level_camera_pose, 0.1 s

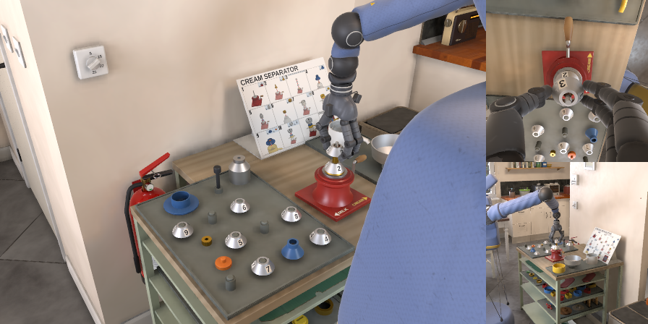R 258 665 1192, 0 100 0, 57 0 -82, 53, tips 0 -38 177, 15 37 178, -15 38 178. Base. Camera 849, -1 51 86, 100 3 0
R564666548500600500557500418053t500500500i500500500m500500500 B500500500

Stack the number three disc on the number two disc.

R564672548500600500557500418039t500505499i500496499m500497499
